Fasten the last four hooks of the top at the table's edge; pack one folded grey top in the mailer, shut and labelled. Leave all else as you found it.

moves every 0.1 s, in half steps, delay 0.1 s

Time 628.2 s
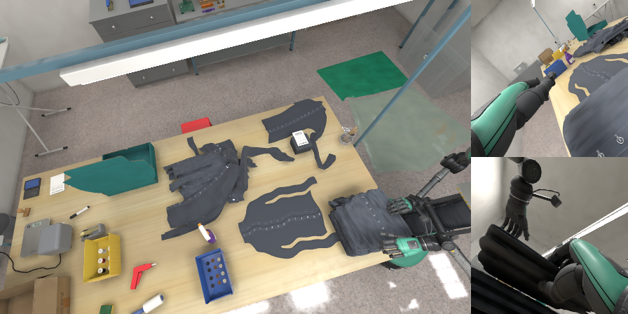C564 R685817309407520469481402494022t515524625i520560626m504561625r487561623l472559609e798819379 L659802268458591495590542510000t564405579i523420605m505416611r487421606l468432591e760796216

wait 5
Rr500498500
hold
hold
Rr500497499
Rr500496499
hold
Rr500497499
hold
hold
hold
hold
Rt505543480
hold
Rm500493497
hold
hold
hold
hold
Ri500478491
hold
Rt504543480i498479491
Ri496481492
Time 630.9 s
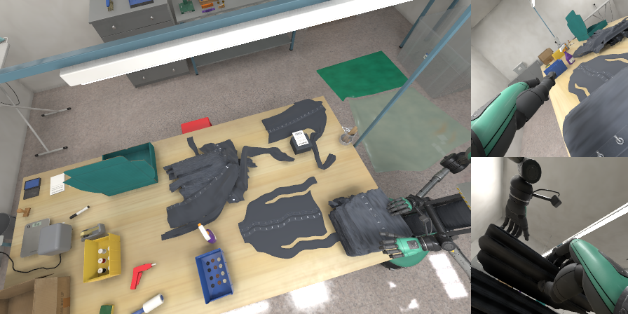C564 R685817309407520469481402494022t517523625i524560626m504561625r487561622l473559609e798819379 L659802268458591495590542510000t564405579i523420605m505416611r487421606l468432591e760796216

Ri497480492
Ri499478491
Ri497480492
hold
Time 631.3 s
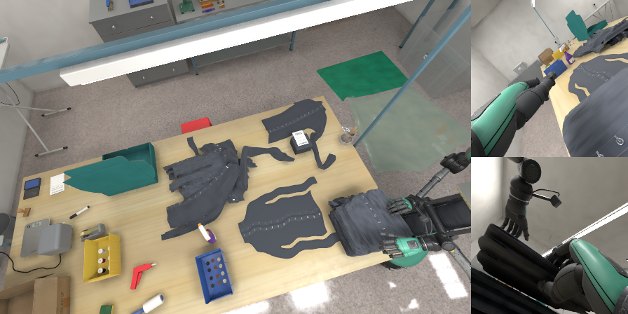C564 R685817309407520469481402494022t516523625i523560626m504561625r487561622l473559609e798819379 L659802268458591495590542510000t564405579i523420605m505416611r487421606l468432591e760796216

Ri499479491
hold
Rm501494498
hold
hold
Rm500493497
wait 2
Rm500493498e513500478
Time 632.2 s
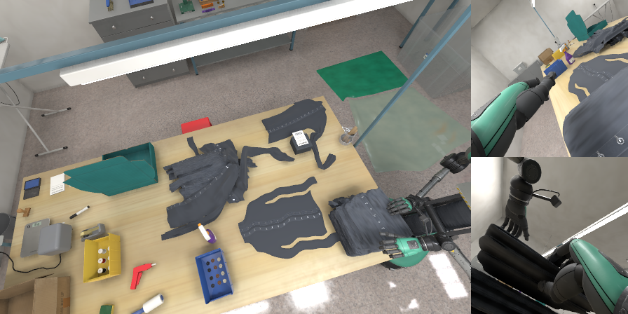C564 R685817309407519469482402494022t516523625i521560626m504561625r487561622l473559609e798819379 L659802268458591495590542510000t564405579i523420605m505416611r487421606l468432591e760796216

Re525500461
R500498500e531500451
Re527498452
R500498502e525496453
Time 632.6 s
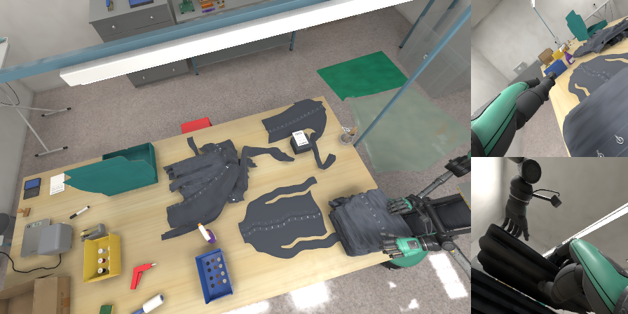C564 R685817309407519469482402494022t515523625i521560626m503561625r487561622l472559609e802819373 L659802268458591495590542510000t564405579i523420605m505416611r487421606l468432591e760796216

R500496502e522494455 L502496500
R494480501500494498500e510498481 L509492485
R487454497503486495500 L517482469
R476430496506480490500 L525472449
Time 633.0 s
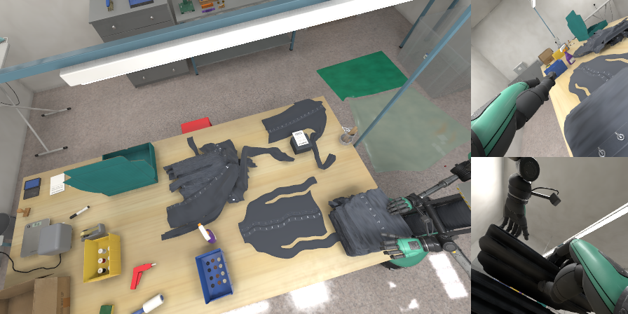C564 R684815309408521466480402493022t515523625i521560626m503561625r487561622l472559609e806818366 L660801266458591495590542510000t564405579i523420605m505416611r487421606l468432591e760796215

R472416495507478486500t504542482i499476489m501490495r501493497 L530464439
R469410493506480484500 L533462432
R469408491508484484500r501494498 L535462432498500500500
R465410490510488483500i497478490m501492497r501496499 L535462432499502504500e550464443
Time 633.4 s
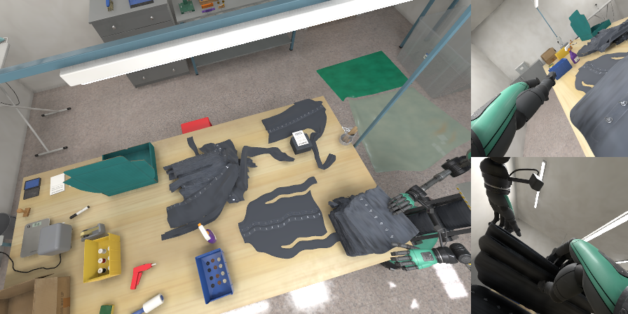C564 R678800307417533455471405485020t516523625i523558626m503559624r487559621l473558609e798820374 L666794254458591496590542510000t564405579i523420605m505416611r487421606l468432591e767792207

R463412491510490483500m501493497 L532462430500504508500
R457416494510496483500t503538483i497477489r501496499l500497499e404504493 L532464430499506513500
R454418497508500484500t502536484i500474488m501491496l501498499e395494491 L530464431498506517500
R451422500509504485500r500496498l501498500e389486494 L530464429499508523500
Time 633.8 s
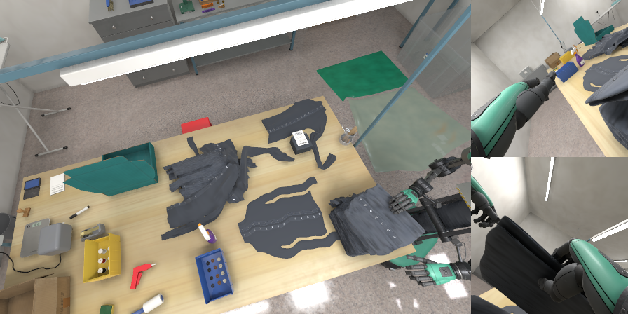C564 R672785305424545454461411477017t518528623i520561626m504559625r488558621l472557609e781822374 L671788242453588496588547508000t564405579i523420605m505416611r487421606l468432591e778785195

R449424502507508488500t500536484r500495498e388476498 L530464429500508525500
R458438504504510491500e406474502 L525470442499508521500
R468452504503508495500r500496499e433476502 L519476458499506515500
R476466504503506497500l501498499e453482495 L513482468500504510500e540422480
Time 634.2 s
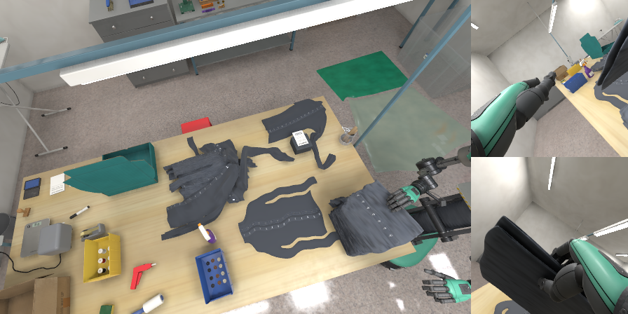C564 R662771306427555460452416474017t518528623i522561626m504559625r488557621l473556609e759817374 L676780228440580498580560503000t564405579i523420605m505416611r487421606l468432591e797771186

R476466502503504497500e457482492 L511482469499502513500e532374480
R476466502501506496500r501495498e451476500 L512484472499504513500e522332488
R472458503503506495500t499536485e441466502 L515482470499506513500e523350503
R470456503502508493500i497473488e443466495 L518480465500506510500e530408511
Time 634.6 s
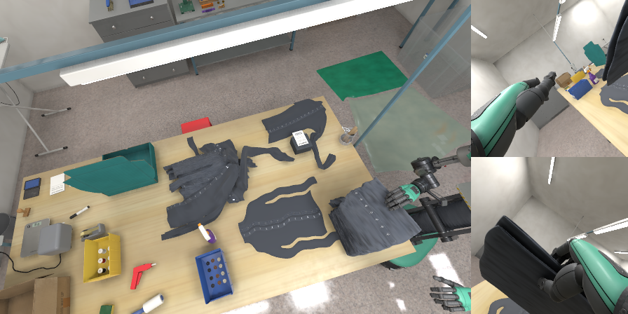C564 R656764306428559464447419475017t518528623i522561626m504559625r487557622l473556609e749813373 L679776222433574500574567500000t564405579i523420605m505416611r487421606l468432591e803748182

R480468503e463478491 L513484470500504508500e527462508
R494486499t499536484l501499500
R500498500500500502500t499537484m500492496r500496499
hold
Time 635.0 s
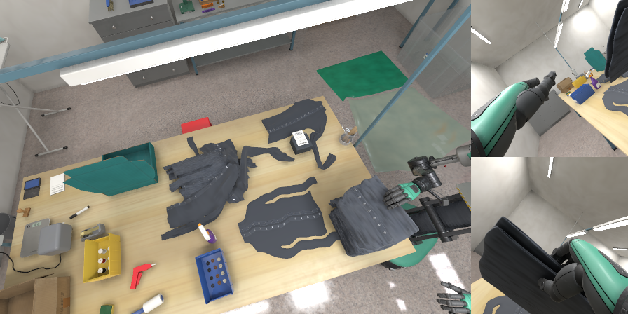C564 R652759307428562467444421475017t518527624i522560626m504559625r488557621l474556609e741808373 L680774217429571502571571498000t564405579i523420605m505416611r487421606l468432591e807736184

Rt499537484l501498499
Rr501495498
Rt499537484 L502498500
Rr501495498l501499500
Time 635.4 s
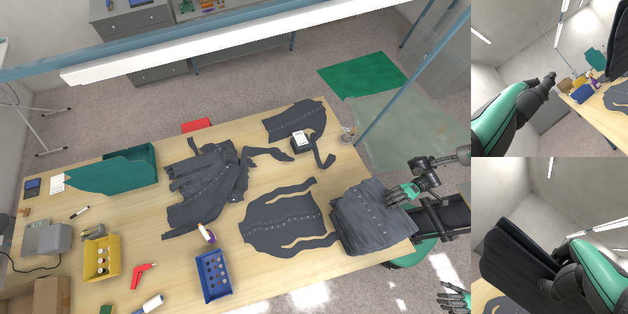C564 R652759307428561467444421475017t518527624i522560626m503559625r487557622l474556609e741808373 L680774217429571502571571498000t564405579i523420605m505416611r487421606l468432591e807736184

L502498500
hold
Rt498537484i497474487l501498499
hold
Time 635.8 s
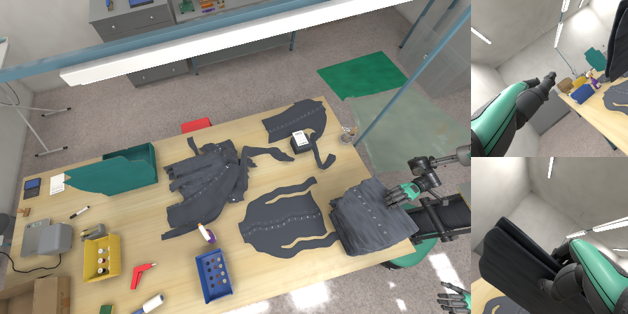C564 R652759307428561467444421475017t518527624i522560626m503559625r488557622l474557609e741808373 L680774217429571502571571498000t564405579i523420605m505416611r487421606l468432591e807736184

Ri497474487
Rl501499499
Rm501493497
hold
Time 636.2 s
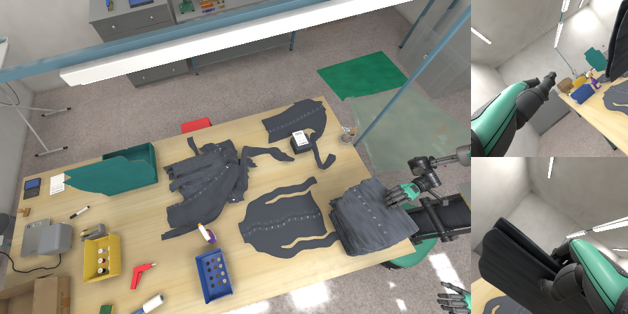C564 R652759307428561467444421475017t517527624i522559626m504559624r488557622l474557609e741808373 L680774217429571502571571498000t564405579i523420605m505416611r487421606l468432591e807736184

Rl501500500
hold
hold
Rt499537484
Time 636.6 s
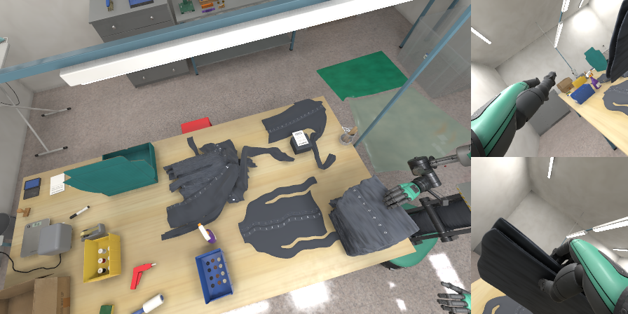C564 R652759307428561467444421475017t517527624i522559626m504559625r488557622l474558609e741808373 L680774217429571502571571498000t564405579i523420605m505416611r487421606l468432591e807736184

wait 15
Ri497474487
hold
hold
hold
Rl500499500
Re495492520
R502498500e483476549
R502498500l501498499e474462570
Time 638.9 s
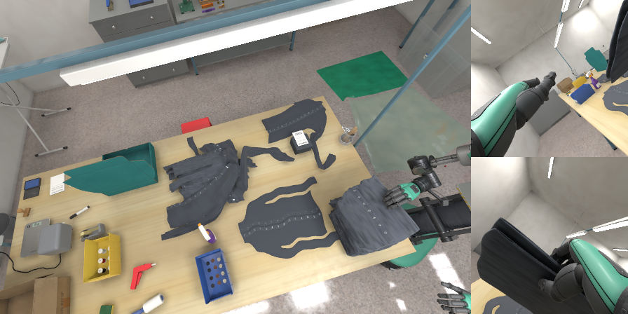C564 R652759307428561467444421475017t517527624i522559626m504559625r488558622l473558609e741808374 L680774217429571502571571498000t564405579i523420605m505416611r487421606l468432591e807736184

Rr501494497e471454575
Re472450571
R502498500500498500500l501499500e475444566
Rr500495498e478440561
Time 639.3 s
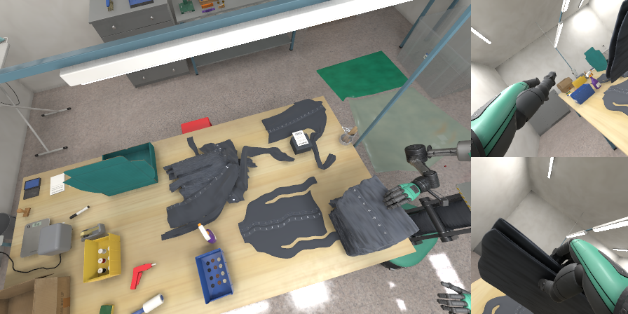C564 R652759307428561468444421475017t517527624i522559626m504559625r488557622l473558609e735799388 L680774217429571502571571498000t564405579i523420605m505416611r487421606l468432591e807736184

R502498500e479438557
R504504501e487450546 L497500505
R513512501499498502500r501494498l501498499e501478531 L483502514501498498500
R518518500497498505500e517504519 L471502524501496496500e470588489
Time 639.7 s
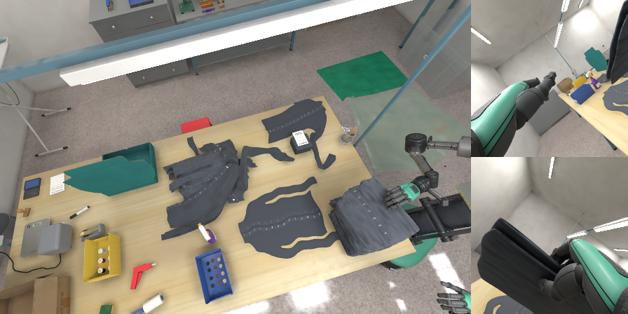C564 R652759307428561467444421475017t516527624i522559626m504559625r487558622l474558609e731788398 L680774217429571502571571498000t564405579i523420605m505416611r487421606l468432591e807736184

R524524498496496507500e526520514 L463506524501496494500e464654496
R531532499496496507500l500499500 L454506530500496492500e444682514
R537540499496494509500 L444510542500498490500
R541546500494494510500 L436510557500500490500
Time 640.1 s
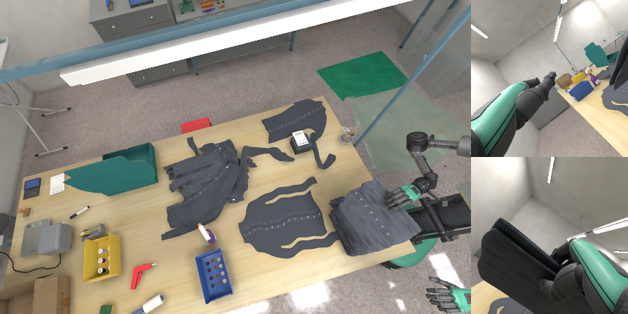C564 R657766306427558464448418475017t516527624i522559626m504559625r488558622l473558609e736790402 L672776223433575500575567501000t564405579i523420605m505416611r487421606l468432591e800761183

R544550502494494510500l501498499 L430512558499498488500
R545554499494494510500 L428512559499496488500
R545552499495494512500t500537485i498473487 L429512556499496488500
R545554499493494512500l501499500 L429514556500496490500
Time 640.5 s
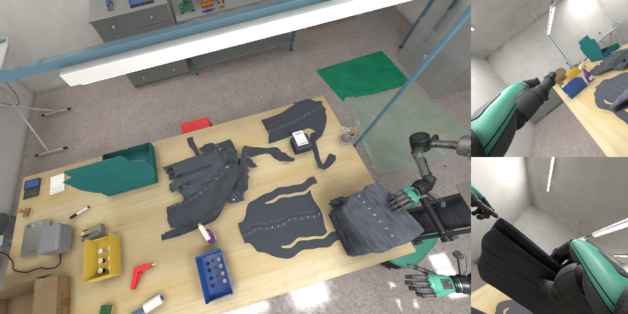C564 R666776306425552459454415475017t516527624i522559626m504559625r488558622l473558609e746798405 L658779235440580499580560502000t564405579i523420605m505416611r487421606l468432591e779779192

R543554500493496514500 L431514556500496490500
R542556502491502515500t500537484i500474487e592554480 L439520560500496490500
R539556507492506516500 L452526565500496490500
R537556509490510517500 L468538570501496494500
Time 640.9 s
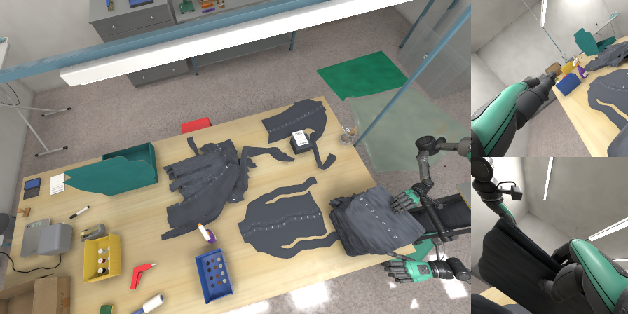C564 R674787306421543456462410479017t516527624i520559626m504559625r488557622l474558609e762807404 L645782247447585498585553503000t564405579i523420605m505416611r487421606l468432591e761784204

R535560510492510516500e611542450 L483544572501494496500
R535564510492510516500e573518478 L489548575501496496500
R535560508492510518500l500499500 L490546577501496494500
R534560506492512516500t501537484m500493497 L488548579501496494500
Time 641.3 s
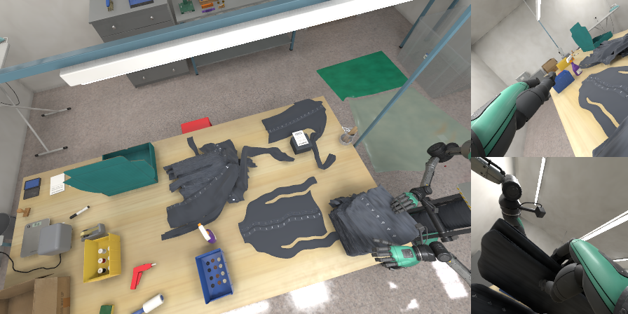C564 R681800308415533459471405486017t515526624i520559626m504559625r488558622l474558609e782815396 L641791261451587497587549506000t564405579i523420605m505416611r487421606l468432591e753788215

R530560505494514516500t502538484m500494497 L488546579501496494500e474512556
R528564504495514514500i499476488l500498499 L490546577e476510555
R527562502495514512500t504539484i499477489l501497499 L489544575499496496500e477508557
R521552501496512507500t504539483m501495498 L491546574501496496500
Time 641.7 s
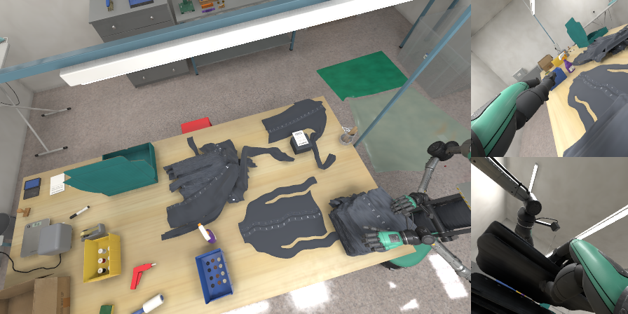C564 R686810309409523465479403492018t514525624i521557625m504558624r488558622l473558609e783814398 L639799275454589496588546508000t564405579i523420605m505416611r487421606l468432591e747791226

R513542501497508505500l500498500 L490540570501498494500e477500551
R507530502499504502500t504540483l500499500 L493532555501498496500e482494537
R504526501 L495522538
R504522501500502500500t505540483m500496499l501498499 L496516528
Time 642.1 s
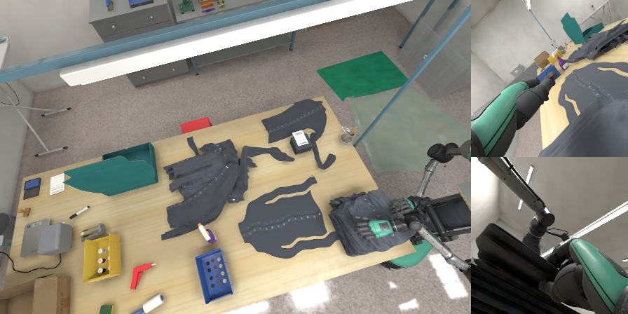C564 R690820310406517470484401495018t514524624i522556625m505558624r488558622l473557609e783816395 L637808290457590495590543510000t564405579i523420605m505416611r487421606l468432591e743791237

R504522499 L497514523500500498500
R502516500l500499500 L498508517
hold
Rt505541482
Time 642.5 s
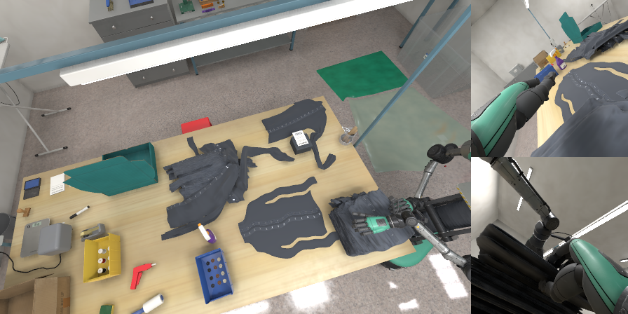C564 R690823310406515470486401496018t515525624i522557625m504558624r488557622l473556609e782816394 L637811294458591495590542510000t564405579i523420605m505416611r487421606l468432591e742791241

hold
Rl500498499
hold
Rt506540483l500499500 L500500500
L498502499
Rt506541482
Rl501498499
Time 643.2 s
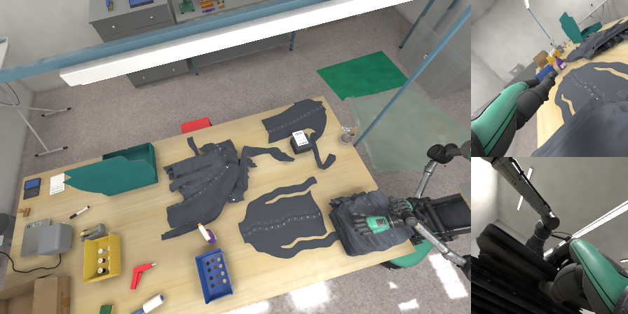C564 R690823310406515470486401496018t515524625i522557625m504558624r488557622l473556609e782816394 L637811294458591495590542510000t564405579i523420605m505416611r487421606l468432591e742791241

Rm500497499
hold
Rt506541482l500499500
Rt504528491i498485494m500498499r500496499l500499500
Rt501507499i499496499m500499500r500499500l500499500
Rt500499500i500501500m500501500r500501500l500501500
Rt500499500i500501500m500502500r500502500l500502500
Rt500499499i500502500m500502500r500502500l500502500
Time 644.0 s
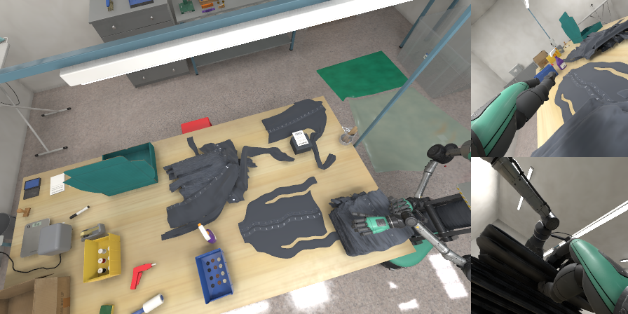C564 R690823310406515470485401495021t515522625i522558625m504559624r488558622l473556609e782816394 L637811293458591495590542510000t564405579i523420605m505416611r487421606l468432591e742791241

Rt500499499i500502500m500502500r500502500l500503500
Rt500497499i500508499m500507500r501505499l500509500
Rt500494500i500516500m500513501r500513499l499517500
Rt500496500i499517499m500516500r500518499
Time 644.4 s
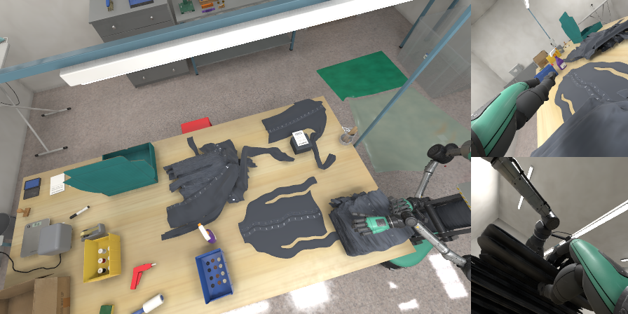C564 R690823310406516470485401495026t515521624i522561625m504562624r488561622l473559609e783816394 L637811293458591495590542510000t564405579i523420605m505416611r487421606l468432591e742791241

Rt500499500i499509500m500509501r500513500l499511500
Rt500501500i499501500m500502500r500504500
Rm500499501r500498500
Rt500501500
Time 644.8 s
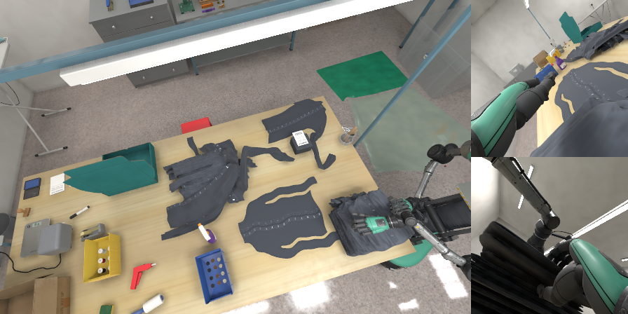C564 R690823310406517470484401495045t515517624i521577625m504576625r488578621l472577609e783816394 L637811293458591495590542510000t564405579i523420605m505416611r487421606l468432591e742791241

hold
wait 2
R517500502 L507514504
R532500505 L515532509
R543500508 L519544512
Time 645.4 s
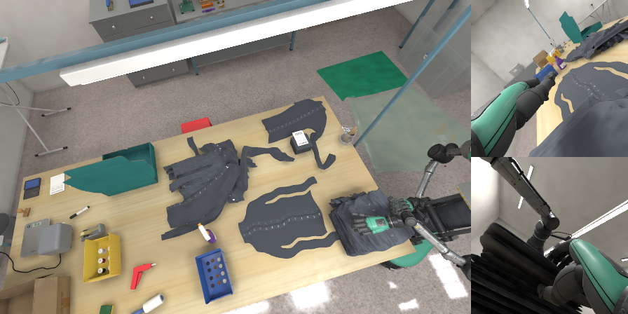C564 R691823310406517470484401495043t515518624i521575625m504576626r488576621l472578609e783816394 L637812294458591495590542510000t564405579i523420605m505416611r487421606l468432591e742792241

R543498508 L521542511
R543494508 L519542512
R539488507 L519542512
R524482506e521492511 L521532509
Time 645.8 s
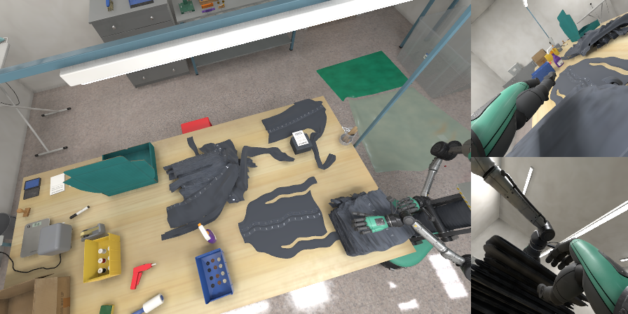C564 R701823312406517470484401495043t515518624i521575625m504576626r488576621l472578609e788814398 L641821296458591495590542510000t564405579i523420605m505416611r487421606l468432591e745796242

R509480504 L523520509
R500478500 L522508505
R498482499 L519504504
hold
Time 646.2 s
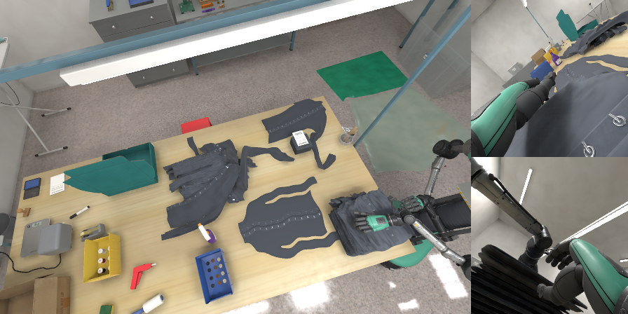C564 R703819312406517470484401495043t515518624i521575625m504576626r488576621l472578609e791813399 L646825298458590495590543510000t564405579i523419605m505416611r487421606l468432591e748799242

R498496500 L504500501
Le495496497
hold
L502500500
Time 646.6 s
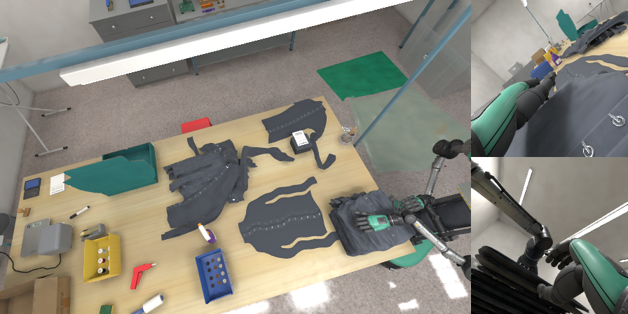C564 R702818312406517470484401495043t515518624i521575625m504576626r488576621l472578609e790813400 L646825298458591495590542510000t564405579i523419605m505416611r487421606l468432591e748799241

hold
R498500499
R493500498
R489502497 Li500502500
R489502497
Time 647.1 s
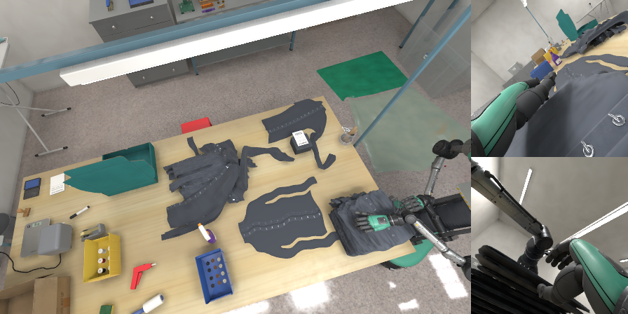C564 R702818312406517470484401495043t515518624i521575625m504576626r488576621l472578609e790813399 L647825298458591495590542510000t564405579i523419605m505416611r487421606l468432591e748799241

R489500497
R489500497 Li499502500
R487498497
R487500497
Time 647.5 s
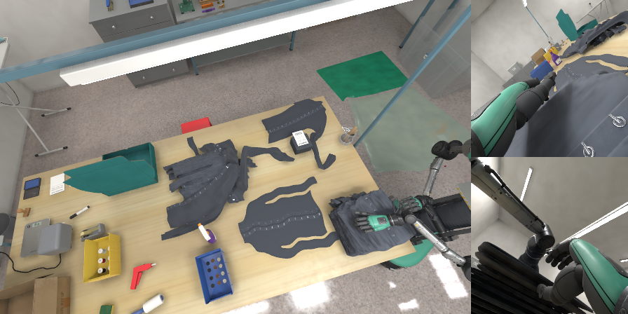C564 R699818311406517470484401495043t515518624i521575625m504576626r488576621l472578609e789814398 L647825298458591495590542510000t564405579i523420605m505416611r487421606l468432591e748799241

R487500497t500501501 Li500501500
R486500495
R485498496 Li501500500
R485498497t500501500
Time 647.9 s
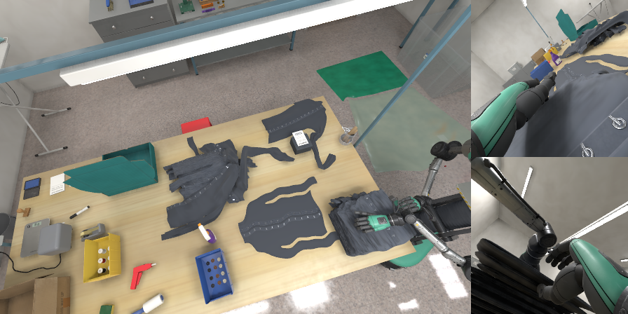C564 R697819311406517470484401495043t515518624i521575625m504576626r488576621l472578609e788815397 L647825298458591495590542510000t564405579i522420605m505416611r487421606l468432591e748799241

R487500497
R487500497
R486498495
R485498496
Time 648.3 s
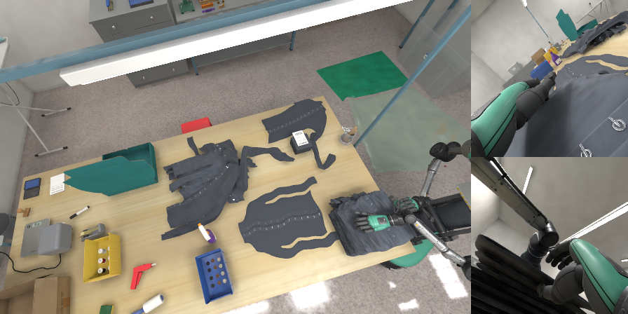C564 R695819310406517470484401495042t515519625i521575625m504576626r488576621l472578609e786815396 L647825298458591495590542510000t564405579i523420605m505416611r487421606l468432591e748799241

R486500495 Li500500499
R487500497
R487500497t500502500
R487498497
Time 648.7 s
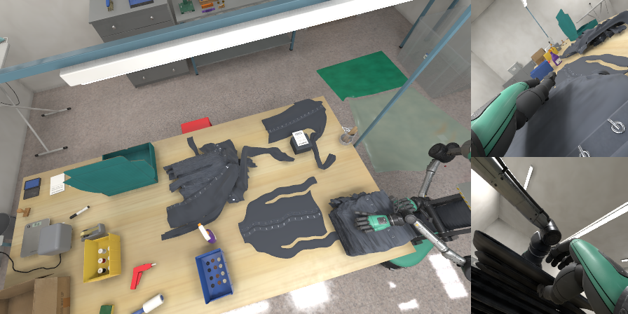C564 R692818309406517470484401495042t515518625i521575625m504576626r488576621l472578609e785816395 L647825298458591495590542510000t564405579i523420605m505416611r487421606l468432591e748799241

R487498497 Li499500500
R487498497
R487500497t501502499
R489500497 Li500501500
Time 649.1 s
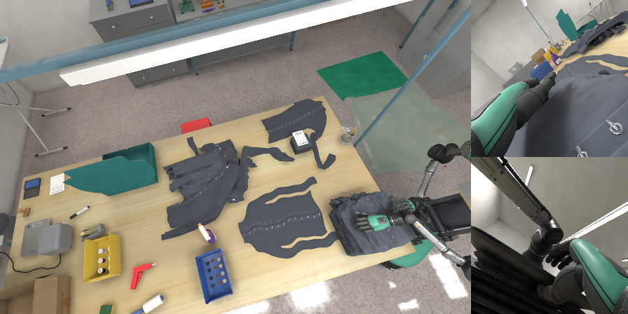C564 R690818309406517470484401495043t515518625i521575625m504576626r488576621l472578609e783816394 L647825298458591495590542510000t564405579i523419605m505416611r487421606l468432591e748799241

hold
hold
hold
R500496500 L498486499
